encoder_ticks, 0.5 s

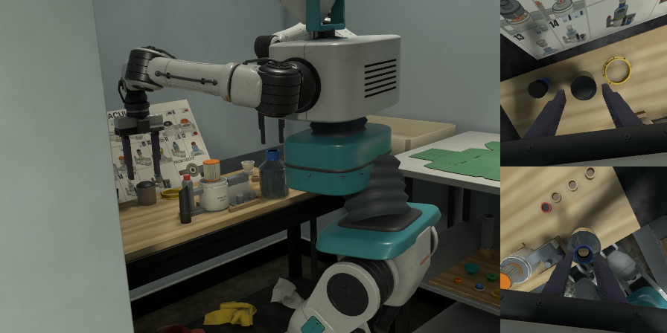R joints 113 35 -99 128 -72 82 -37, 309 -103 186, 0 0 -100, -79 -61 0, 40. L joints 100 16 -113 58 109 -78 17, 593 136 112, 0 0 -100, -38 -93 0, 67. Torso joints 294. Base. Camera -576 1148 512, 59 -76 -25, -80 -60 -6
3337,2443,922,3510,1228,2981,1627,40,3186,2225,767,2710,3286,1155,2238,67,294,0,0,2048

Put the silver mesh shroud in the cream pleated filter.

3336,2443,922,3510,1227,2980,1627,40,3141,2216,740,2699,3277,1208,2236,67,294,0,0,2048
